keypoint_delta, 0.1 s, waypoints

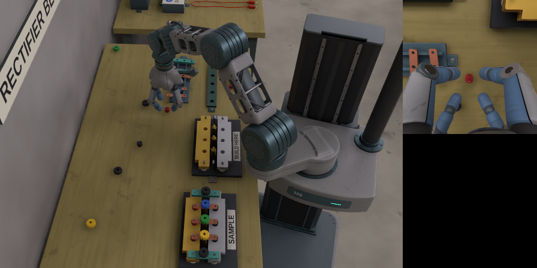R -107 1070 1106, 1 100 0, -73 0 -69, 52, tips 0 -36 158, 35 0 158, 0 35 158, -36 0 157. Base. Camera 1122, 1 75 67, 100 -1 0

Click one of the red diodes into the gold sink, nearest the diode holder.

R499501502503499504496499498t500500500i500500500m500500500r500500500 B500500500
